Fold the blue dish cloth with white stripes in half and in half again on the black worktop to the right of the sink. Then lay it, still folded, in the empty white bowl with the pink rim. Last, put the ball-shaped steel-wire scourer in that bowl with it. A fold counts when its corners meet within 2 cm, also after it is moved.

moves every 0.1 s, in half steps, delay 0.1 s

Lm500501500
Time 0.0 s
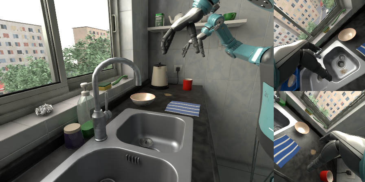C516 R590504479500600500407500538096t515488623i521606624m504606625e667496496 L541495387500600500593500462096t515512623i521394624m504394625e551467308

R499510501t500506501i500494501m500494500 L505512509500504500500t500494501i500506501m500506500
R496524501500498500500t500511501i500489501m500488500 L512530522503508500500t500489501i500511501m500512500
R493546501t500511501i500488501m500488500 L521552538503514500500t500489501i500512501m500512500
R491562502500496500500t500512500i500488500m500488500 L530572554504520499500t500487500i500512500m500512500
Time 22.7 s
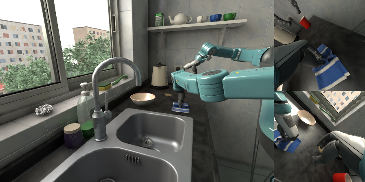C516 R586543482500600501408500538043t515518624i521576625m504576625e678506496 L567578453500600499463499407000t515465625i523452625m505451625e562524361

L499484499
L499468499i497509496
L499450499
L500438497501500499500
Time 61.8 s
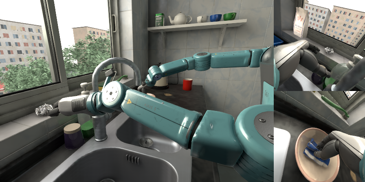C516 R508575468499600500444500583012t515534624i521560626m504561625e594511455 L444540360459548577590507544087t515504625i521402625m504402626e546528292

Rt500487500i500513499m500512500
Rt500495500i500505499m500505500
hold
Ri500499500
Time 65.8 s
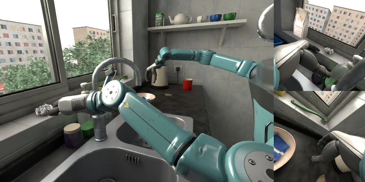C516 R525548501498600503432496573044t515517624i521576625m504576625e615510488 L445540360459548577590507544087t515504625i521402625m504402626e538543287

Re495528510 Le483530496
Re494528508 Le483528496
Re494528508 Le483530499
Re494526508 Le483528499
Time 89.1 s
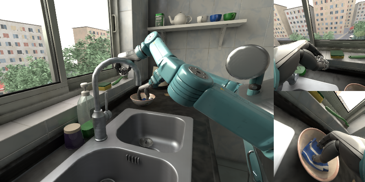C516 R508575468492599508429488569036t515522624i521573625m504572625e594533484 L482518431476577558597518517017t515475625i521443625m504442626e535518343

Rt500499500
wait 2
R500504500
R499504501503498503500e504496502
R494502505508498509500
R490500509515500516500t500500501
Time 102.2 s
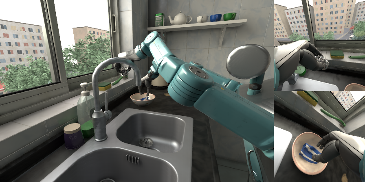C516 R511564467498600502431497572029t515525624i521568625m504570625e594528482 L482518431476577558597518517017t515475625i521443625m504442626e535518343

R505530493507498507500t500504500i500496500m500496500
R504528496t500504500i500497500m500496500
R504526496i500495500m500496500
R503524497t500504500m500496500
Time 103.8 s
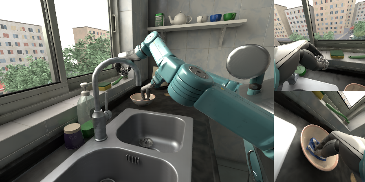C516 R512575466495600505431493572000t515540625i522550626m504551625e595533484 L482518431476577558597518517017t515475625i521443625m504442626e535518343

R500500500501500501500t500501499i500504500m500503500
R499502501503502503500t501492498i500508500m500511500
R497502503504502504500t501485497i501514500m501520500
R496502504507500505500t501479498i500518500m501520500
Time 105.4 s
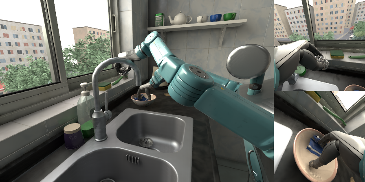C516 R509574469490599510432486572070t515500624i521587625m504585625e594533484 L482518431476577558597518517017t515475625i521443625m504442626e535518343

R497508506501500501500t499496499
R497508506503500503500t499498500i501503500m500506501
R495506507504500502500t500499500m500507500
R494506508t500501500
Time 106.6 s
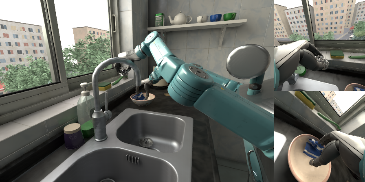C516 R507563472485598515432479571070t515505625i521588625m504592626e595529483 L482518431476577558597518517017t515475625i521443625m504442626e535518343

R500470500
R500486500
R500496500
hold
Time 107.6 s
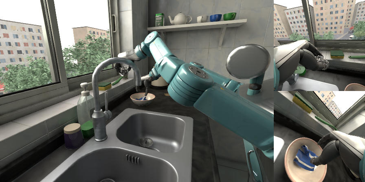C516 R507561471484597516433477570049t516514624i521579626m504579625e595528483 L482518431476577558597518517017t515475625i521443625m504442626e535518343

R501516499503500503500t500510500i500488500m500488500
R501516499501500504500t499509500i500487500m500488500
R503518497501500504500t499510500i500494500m500494500
R504518499t500509500i500495500m500495500
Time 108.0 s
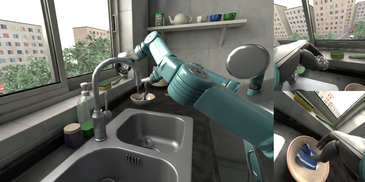C516 R507565471481597518433474570024t515525625i521564626m504564626e596530484 L482518431476577558597518517017t515475625i521443625m504442626e535518343

R503518500503500503500t500504499i500496499m500498499
R503518500t500501500i500498500m500498500e505504506
R503518497503498503500t500502500i500498500e504502504
R501514499501498504500t501507498i499496498m500498499e504502504
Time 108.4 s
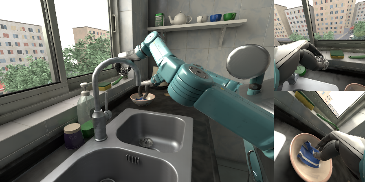C516 R508569471479596519434472569015t515531624i521560625m504561625e597531485 L482518431476577558597518517017t515475625i521443625m504442626e535518343

R501516499501500504500t500501500i500499500m500499500
R503516500t499500500i500501500
R501514499501500501500t499498501
R500512500
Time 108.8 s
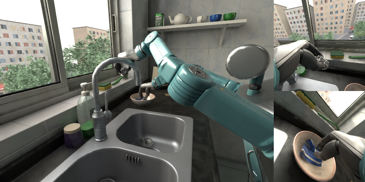C516 R508572471477595520434469569011t515534624i521560625m504560625e597532486 L482518431476577558597518517017t515475625i521443625m504442626e535518343

R500510500
R501510501
R500510500
R500508500
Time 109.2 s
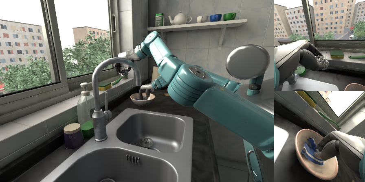C516 R508574471476595521434469569012t515533624i521560625m504560625e597533486 L482518431476577558597518517017t515475625i521443625m504442626e535518343

R500506500
hold
Rt500498500
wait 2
R497506503499502493500t500491501i500506500m500506500
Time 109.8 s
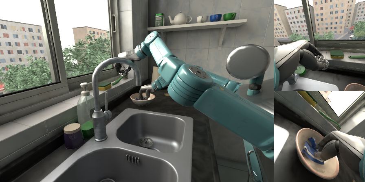C516 R508574471476595521434469569011t515534624i521560625m504560625e597533486 L482518431476577558597518517017t515475625i521443625m504442626e535518343

R493506504499502487500t500484501i500511500m500511500
R493504504501502489500t501476500i500516500m500515500
R496504504503502492500t501469499i500518500m500517500
R496506504505502493500t501464497i500518500m500518500
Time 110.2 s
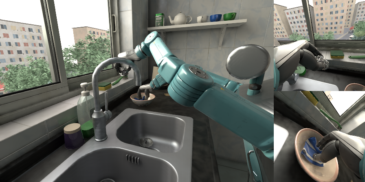C516 R507574472483596521434473570041t516520624i521576625m504575625e594532484 L482518431476577558597518517017t515475625i521443625m504442626e535518343

R494508503504502496500t501468497
R496512501507502499500t500474496
R497514503508500500500t501481497
R499514501508500503500t501486498
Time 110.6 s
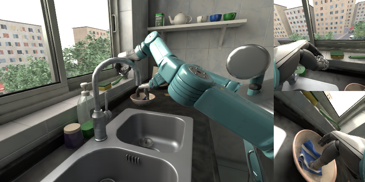C516 R506572473484596525434471569075t516498622i521588625m504588625e593531482 L482518431476577558597518517017t515475625i521443625m504442626e535518343

R499514501508500506500t500488498
R499514501510500505500t500491498
R499514501511500506500t500494498
R499514501511500506500t500497499
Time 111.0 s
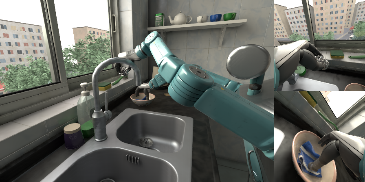C516 R506571473481594530436465568078t516495622i521588625m504588625e593531482 L482518430476577558597518517017t515475625i521443625m504442626e535518343

R498514504510498508500t500499499
R498514504510500508500
R497510506511500506500t500501500
R496504504510500505500
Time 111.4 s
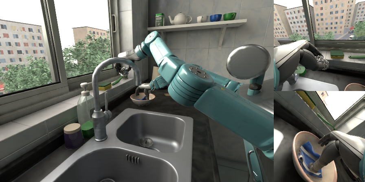C516 R505571474477591534437459566078t515495621i521588625m504588625e593531482 L482517430476577558597518517017t515475625i521443625m504442626e535518343

R497496506507500505500t500501501 L499502501
R497482506503500503500
R498470504494498500500t500501500
R501462499486496497500t500506502
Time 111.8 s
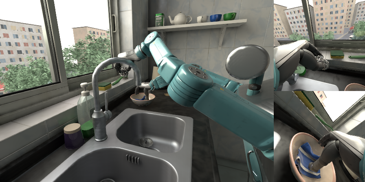C516 R505567475476591534437459566077t515496621i521588625m504588625e594530482 L482518431476577558597518517017t515475625i521443625m504442626e535518343

R504464499479496492500t500508503
R506468497477498486500t500508503
R504476496475498482500
R503484494478498482500
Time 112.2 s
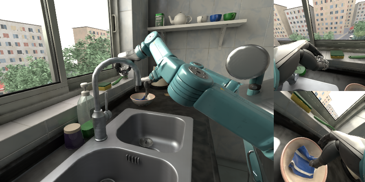C516 R506561473484597518433476570069t515504624i521588625m504588625e595527482 L482518431476577558597518517017t515475625i521443625m504442626e535518343

R502490496481500485500
R500496497489500491500
R501500499
hold
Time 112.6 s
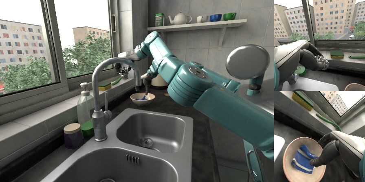C516 R507560472492599509431488571068t515505625i521588625m504588625e594527481 L482518431476577558597518517017t515475625i521443625m504442626e535518343

hold
R505498512497498503500 L509514510
R513498526491496505500 L521532526
R522496542483492508500 L535552544
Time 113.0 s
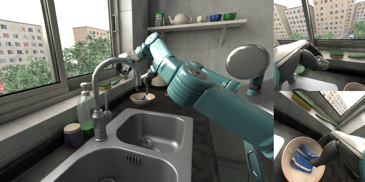C516 R508559475490599506430488571068t515505625i521588625m504588625e597527484 L484521433476577558597518517017t515475625i521443625m504442626e535520344

R527494551478488509500 L543566553
R531494558475486512500 L548576559499502501500
R534498564474484513500 L552578563e508524539
R535500565474484513500 L552580563e512526543
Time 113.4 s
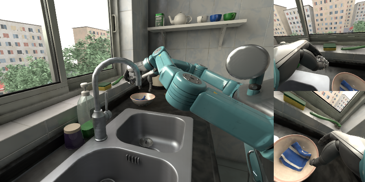C516 R514558486482598487424494565068t515505625i521588625m504588625e610533495 L494536445475578558597519516017t515475625i521443625m504442626e535525351

R535504565474486513500 L551578562501500501500e515528546
R532510565474486513500 L546578556
R531514564474486513500 L543576550500502500500
R530514557475488512500 L538572541500502500500
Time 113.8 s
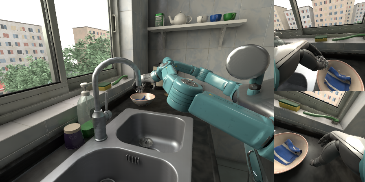C516 R521560499475591466418499557068t515505625i521588625m504588625e623541501 L504553458475577559597519516017t515475625i521443625m504442626e538532361

R526514549480488510500 L529568535
R520512536485492508500 L520562531
R513508526490494504500 L512554525
R506504513494496503500 L502540520e512516519
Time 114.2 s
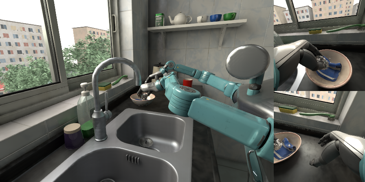C516 R526562507473585454414500551068t515505625i521588625m504588625e627545503 L509566464475577559597519515017t515475625i521443625m504442626e541540367

L496528517
L492516518499500501500
L489510515
L492506510
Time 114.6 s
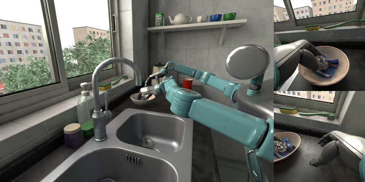C516 R526562507473584453414500550068t515505625i521588625m504588625e628546503 L508571468475577558597520515017t515475625i521443625m504442626e544542371

hold
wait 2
Lt500498499i500499500m499500500
Lt500506500i501488501m500489501
Lt500514500i500477501m500482501
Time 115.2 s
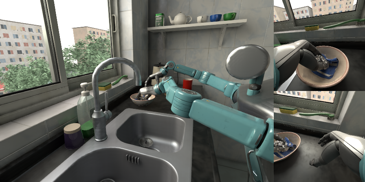C516 R526562507473584453414500550068t515505625i521588625m504588625e628546503 L507571469475577558597520515022t515476625i521440626m504439626e544542371

Lt501515499i500475499m501480499
Lt501513499i500482499m500484499
Lt500507499i500492499m500489499
Lt500502500
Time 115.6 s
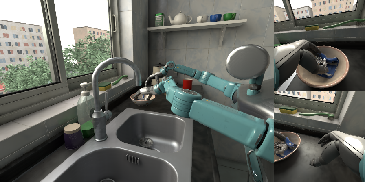C516 R526562507473584453414500550068t515505625i521588625m504588625e628546503 L507571469475577558597520515060t515492624i521415625m504417626e544542371

hold
hold
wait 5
L501490499
L507472496
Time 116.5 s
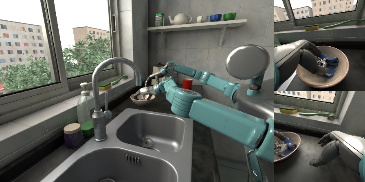C516 R526562507473584453414500550068t515505625i521588625m504588625e628546503 L507571468475577558597520515062t515491624i521415625m504415626e544542371

L512458492
L515452489
L521450484
L532452476e493466477
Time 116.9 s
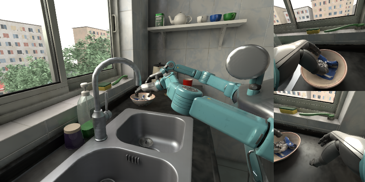C516 R526562507473584453414500550068t515505625i521588625m504588625e628546503 L510562467475577558597520515062t515491624i521415625m504415626e544537369

L546452464e489460470
L559452455e487460465
L567456449e490460466
L569456448e500444467
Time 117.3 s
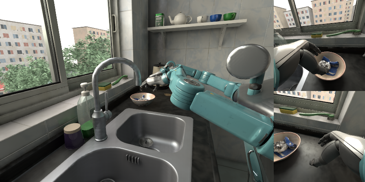C516 R526562507473584453414500550068t515505625i521588625m504588625e628546503 L521552458475577559597520515062t515491624i521415625m504415626e541528362

L560460453e507446472
L544472465e509458481
L528482480e506472483
L513494491e505486493
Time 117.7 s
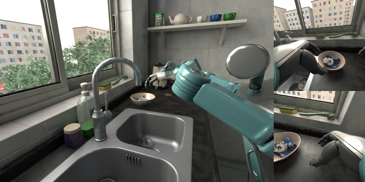C516 R526562507473584453414500550068t515505625i521588625m504588625e628546503 L532544449475577559597520515062t515491624i521415625m504415626e543519357

L501500499
R500498500
hold
hold
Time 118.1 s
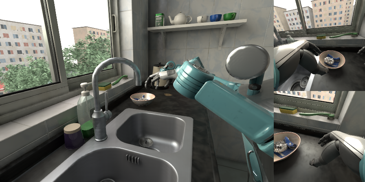C516 R526562507473584453414500550068t515505625i521588625m504588625e628546503 L533544449475577558597520515062t515491624i521415625m504415626e543518357

hold
hold
hold
hold
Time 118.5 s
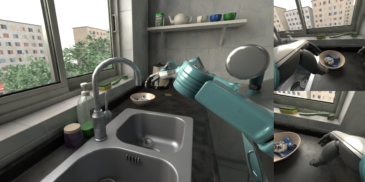C516 R526562507473584453414500550068t515505625i521588625m504588625e628546503 L533544449475577558597520515062t515491624i521415625m504415626e543518357

hold
hold
hold
hold
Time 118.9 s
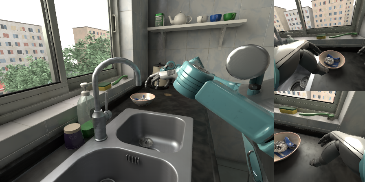C516 R526562507473584453414500550068t515505625i521588625m504588625e628546503 L533544449475577558597520515062t515491624i521415625m504415626e543518357

done
